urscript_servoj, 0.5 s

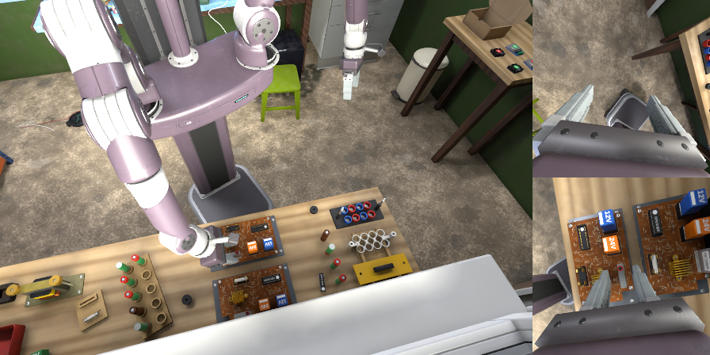R joints 11 29 78 50 57 29 49, 444 -170 79, 16 38 -91, 93 -37 1, 40. L joints 77 21 49 92 48 24 88, 204 505 172, 29 -4 -95, 47 -86 18, 94. Torso joints 799. Base. Camera 678 -199 852, -43 29 -86, 57 82 -1
servoj([0.1924, 0.5057, 1.3683, 0.8787, 0.9958, 0.5096, 0.8467]) # right
rq_move(147) # right
servoj([1.3400, 0.3599, 0.8581, 1.6083, 0.8337, 0.4143, 1.5354]) # left
rq_move(0) # left
set_torso([0.799])
set_base([0.000, 0.000, 0.0000])

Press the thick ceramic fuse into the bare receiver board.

servoj([0.3082, 0.2894, 1.4430, 1.0222, 1.1125, 0.4451, 0.9258]) # right
set_base([0.000, 0.000, 0.0002])
